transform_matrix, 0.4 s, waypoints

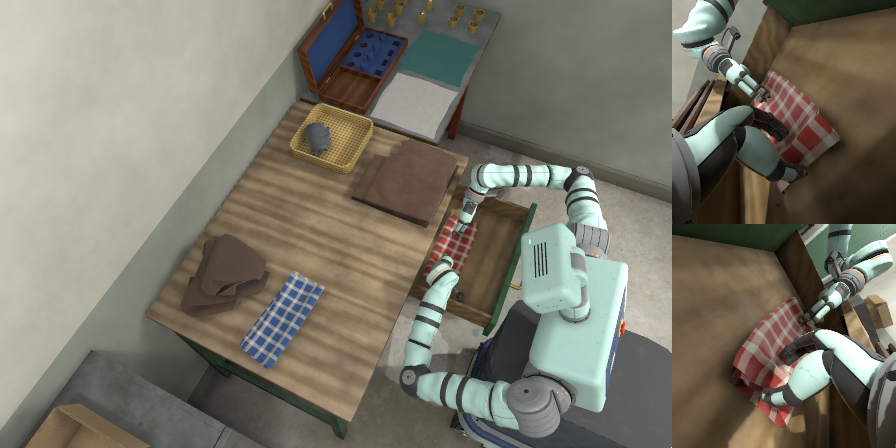R 466 -316 693, 18 4 -98, -1 100 4, 47, tips 13 9 104, 18 69 105, 3 69 105. L 467 -125 694, 19 -3 -98, 0 100 -3, 47, tips 13 -10 104, 18 -69 105, 3 -69 105. Base. Camera 410 578 2148, 26 -43 -86, -89 -45 -5
right matrix: -0.984 -0.006 0.179 0.466 0.000 0.999 0.037 -0.316 -0.179 0.036 -0.983 0.693; gripper: 0.047; thumb: 0.013 0.009 0.104; index: 0.018 0.069 0.105; middle: 0.003 0.069 0.105
left matrix: -0.981 0.000 0.194 0.467 -0.005 1.000 -0.030 -0.125 -0.194 -0.030 -0.981 0.694; gripper: 0.047; thumb: 0.013 -0.010 0.104; index: 0.018 -0.069 0.105; middle: 0.003 -0.069 0.105
base: 0.000 0.000 0.000

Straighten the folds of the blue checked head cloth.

right matrix: -0.984 -0.005 0.179 0.467 0.001 0.999 0.036 -0.323 -0.179 0.035 -0.983 0.693; thumb: 0.013 0.010 0.104
left matrix: -0.981 0.001 0.193 0.468 -0.005 1.000 -0.030 -0.118 -0.193 -0.030 -0.981 0.694; thumb: 0.012 -0.010 0.104; index: 0.017 -0.069 0.105; middle: 0.003 -0.070 0.105
